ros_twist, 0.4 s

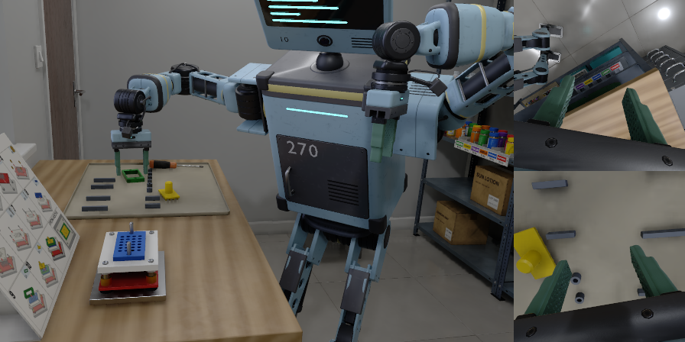R 279 -529 97, 0 0 -100, 79 -62 -1, 68. L 381 246 295, 1 0 -100, 100 -1 1, 56. Base. Camera 1273 501 491, -83 -49 -26, -52 85 5

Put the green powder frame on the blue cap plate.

right_twist: {linear: {x: -0.166, y: -0.167, z: -0.019}, angular: {x: 0.01, y: -0.01, z: 0.06}}
right_gripper: {position: 0.068}
left_twist: {linear: {x: 0.000, y: 0.000, z: 0.000}, angular: {x: 0.00, y: 0.00, z: 0.00}}
left_gripper: {position: 0.056}
cmd_vel: {linear: {x: 0.000, y: 0.000}, angular: {z: 0.000}}
